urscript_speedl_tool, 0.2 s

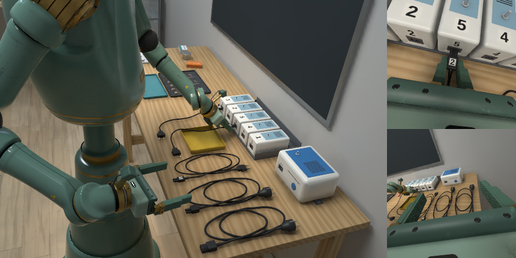R -9 590 651, 85 11 52, 51 6 -86, 110. L 197 822 1257, 66 71 23, 33 0 -94, 19. Base. Camera 859, 4 56 83, 100 -6 0

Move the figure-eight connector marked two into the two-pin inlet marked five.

speedl(in_tool([0.000, 0.000, 0.000, 0.00, 0.00, 0.00]), a=5) # right
rq_move(0) # right
speedl(in_tool([0.024, 0.001, 0.019, 0.00, 0.00, 0.00]), a=5) # left
rq_move(255) # left
set_base([0.000, 0.000, 0.00])
